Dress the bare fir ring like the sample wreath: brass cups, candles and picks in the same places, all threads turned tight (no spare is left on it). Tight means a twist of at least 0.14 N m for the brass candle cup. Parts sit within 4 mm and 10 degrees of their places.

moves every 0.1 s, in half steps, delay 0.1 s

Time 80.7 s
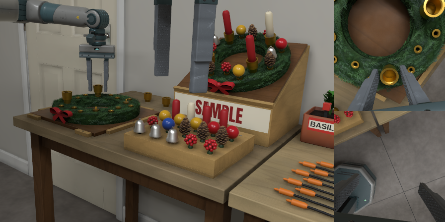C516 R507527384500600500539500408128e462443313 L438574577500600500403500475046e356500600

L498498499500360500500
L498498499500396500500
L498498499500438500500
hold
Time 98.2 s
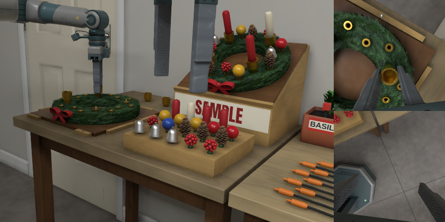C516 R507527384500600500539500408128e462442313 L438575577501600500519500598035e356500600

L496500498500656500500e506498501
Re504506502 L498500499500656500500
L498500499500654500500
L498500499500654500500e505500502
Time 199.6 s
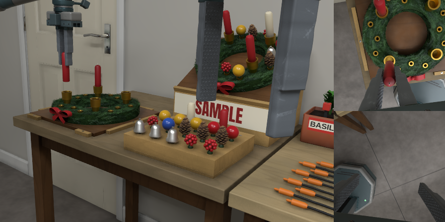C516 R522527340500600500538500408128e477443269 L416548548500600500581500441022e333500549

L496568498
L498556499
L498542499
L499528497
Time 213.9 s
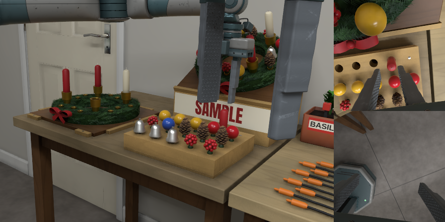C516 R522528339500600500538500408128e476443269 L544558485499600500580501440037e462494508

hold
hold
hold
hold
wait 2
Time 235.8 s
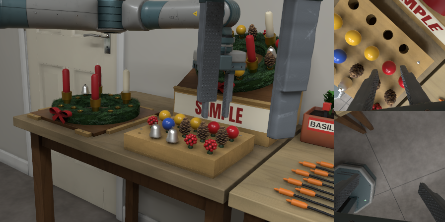C516 R522527340500600500538500408128e476442269 L537566473500600500597500524047e460502511

L495542502
L497554503
L497558501
L497554501
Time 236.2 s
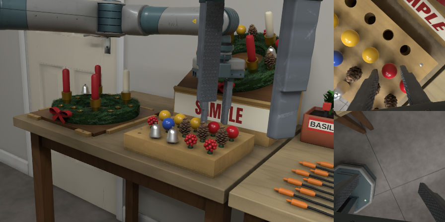C516 R522527340500600500538500408128e476442269 L536572473500600500597500524047e460505511

L497536501
L497520501
hold
L497502501498500499460
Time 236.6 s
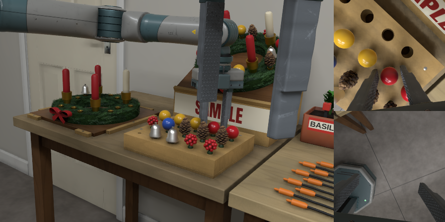C516 R522527340500600500538500408128e476442269 L537578473500600500597500524047e460509511

L497498501498500499460
L497498501500500500460
L497498501500500500490
L498496499500500500490
L498488499500500500490
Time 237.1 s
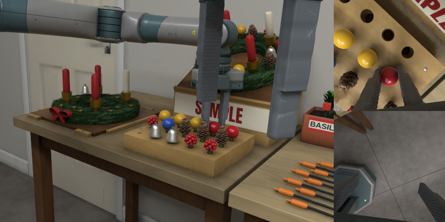C516 R522527340500600500538500408128e476442269 L536579473500600500597500524034e460509511

L497476501
L497458501
L497442501
L497428501
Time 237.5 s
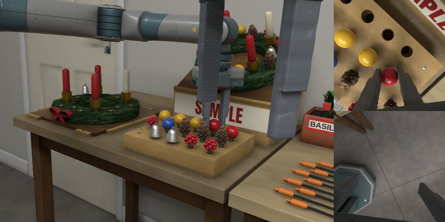C516 R522527340500600500538500408128e476442269 L536575473500600500597500524034e460507511

L495420502
L482410512
L463406523
L436414546
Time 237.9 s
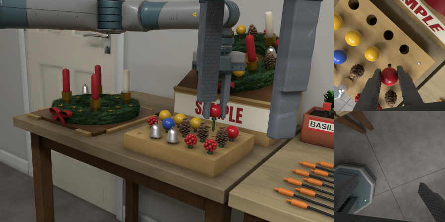C516 R522527339500600500538500408128e476442269 L536563474500600500597500524034e459500513

L410432565
L387456581
L376476591
L372490596
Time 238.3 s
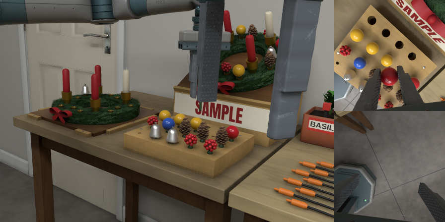C516 R522527340500600500538500408128e476442269 L523553483501600500597499524034e446496527

L370498600
L373502603
L374502606e371504582
L377502609e368502575
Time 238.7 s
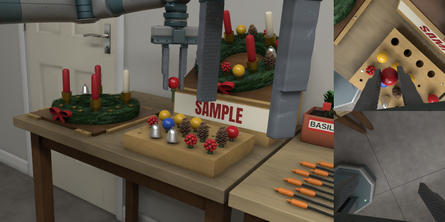C516 R522527340500600500538500408128e476443269 L506553496501600500597499524034e432497538

L378502610
L379500613
L383502614
L385502615
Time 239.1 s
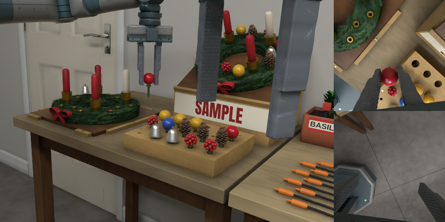C516 R522527340500600500538500408128e476443269 L485553515501600500597500524034e406498551

L387500616
L387500616
L387500616
L384500612
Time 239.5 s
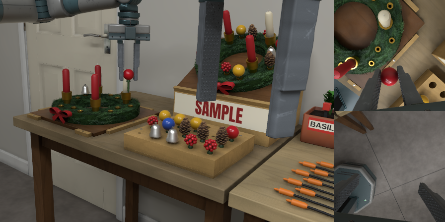C516 R522527340500600500538500408128e476443269 L470553530500600500597500524034e390499555

L379500608
L372500600
L365500591
L357500574
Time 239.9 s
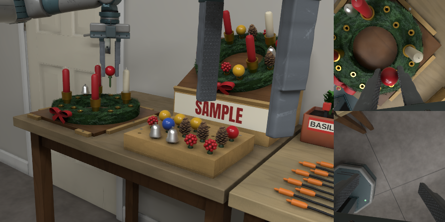C516 R522527340500600500538500408128e476443269 L450554549500600499597500524034e363500556

L352502561
L351516543
L356530528
L375546514
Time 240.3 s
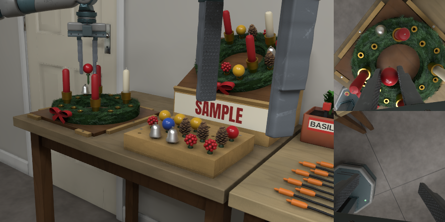C516 R521527340500600500538500408128e476443269 L428555558500600500597500524034e341500552

L398556507
L429552501
L454542499e461504485
L477524498
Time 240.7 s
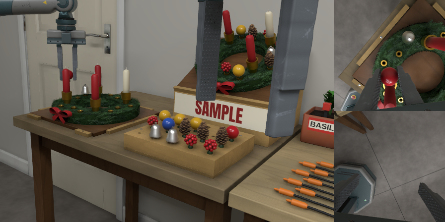C516 R521527340500600500538500408128e476443269 L413562560500600500597500524034e329499548

hold
hold
hold
hold
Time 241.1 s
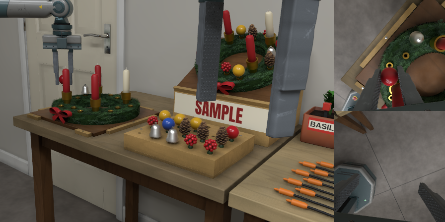C516 R522527340500600500538500408128e476444269 L411566560500600500597500524034e327500546

hold
hold
L500498496
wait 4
L501504498
L501512498
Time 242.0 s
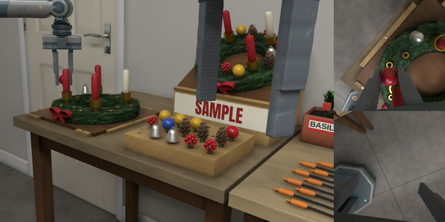C516 R522527340500600500538500408128e476444269 L411566559500600500597500524034e327500546

L501530498
L498548499
L498558499
L499556497
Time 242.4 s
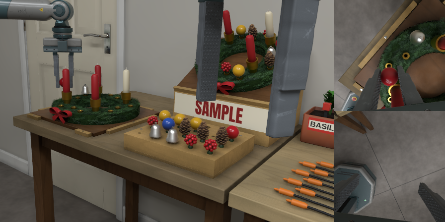C516 R522527340500600500538500408128e476444269 L411569559500600500597500524034e327500547

L499540497
hold
hold
hold
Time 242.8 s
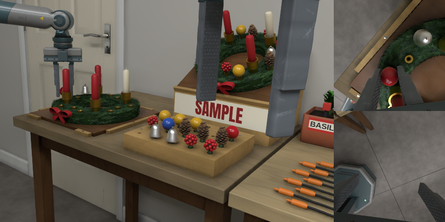C516 R522527340500600500538500408128e476444269 L411577559500600500597500524034e328500547

hold
L499498497500500500512
hold
L499496497
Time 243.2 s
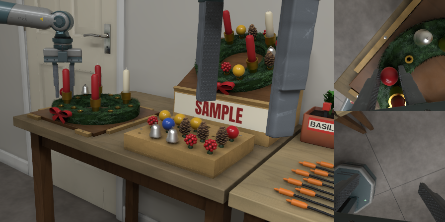C516 R522527340500600500538500408128e476444269 L411577559500600500597500524046e328500547

L499486497
L501470498
L504442495
L509414491
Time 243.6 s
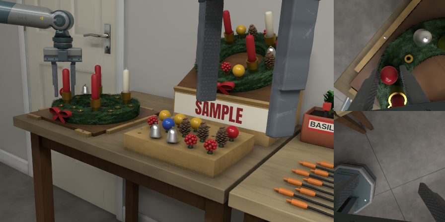C516 R522527340500600500538500408128e476444269 L411575559500600500597500524046e327500547

L515384485
L520362480
L524350476
L529352469500502500500
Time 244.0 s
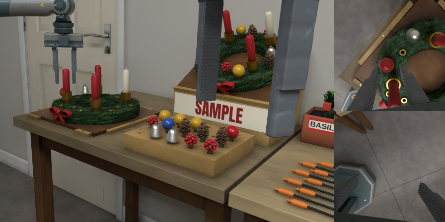C516 R522527340500600500538500408128e476443269 L414558557500600500597500524046e330499548

L553384449
L577426427500504500496e601490530
L601466407499504502500e618488531
L612492397e629486529
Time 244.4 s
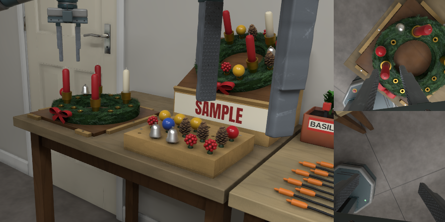C516 R521527340500600500538500408128e477443270 L422541550500600500597500523042e343498552

L616506392500504500500e638486525
L617510390500504500500
L617510390
L617512390498504499500
